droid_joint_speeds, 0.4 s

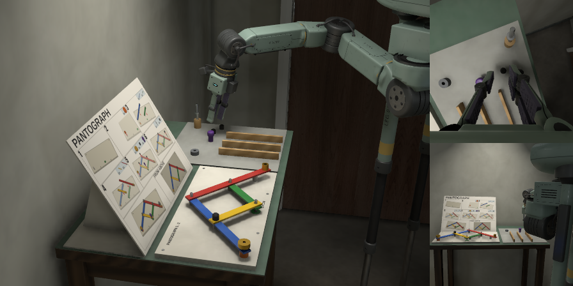R joints 108 104 -89 96 -88 82 59, 522 -503 69, 9 -23 -97, -94 -35 0, 30. Torso joints 619. Base. Camera 1481 759 706, -55 -72 -42, -79 61 0

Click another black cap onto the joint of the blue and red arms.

[0.01, -0.08, -0.03, 0.00, -0.08, -0.02, 0.01, 0.75, 0.000, 0.000, 0.000, 0.000]
